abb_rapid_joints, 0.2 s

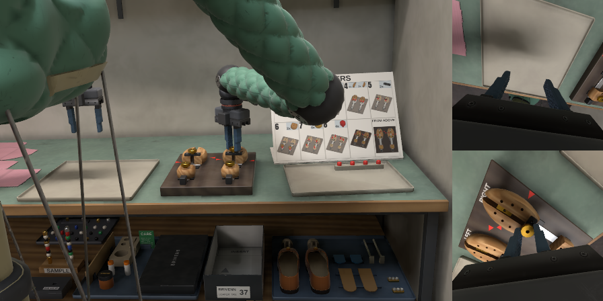R joints 42 22 -57 80 46 -90 69, 809 -78 89, 0 0 -100, -41 -91 0, 25. L joints 46 60 -72 114 62 -79 70, 626 326 173, 0 0 -100, 30 -95 0, 70. Torso joints 945. Base. Camera -509 -623 507, 88 38 -29, 38 -92 -5
T_ROB_R: MoveAbsJ [42.0,22.0,-57.5,80.3,45.6,-89.9,69.5], vmax, fine, tool0;
T_ROB_R: g_MoveTo 24.9;
T_ROB_L: MoveAbsJ [46.4,60.0,-72.4,113.7,62.0,-79.3,70.4], vmax, fine, tool0;
T_ROB_L: g_MoveTo 70.0;
Set_torso [944.8];
Set_base [0.0,0.0,0.0];

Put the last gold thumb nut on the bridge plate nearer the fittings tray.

T_ROB_R: MoveAbsJ [38.9,19.7,-51.8,80.2,40.8,-92.4,96.6], vmax, fine, tool0;
T_ROB_R: g_MoveTo 0.0;
Set_base [-0.1,0.0,0.0];
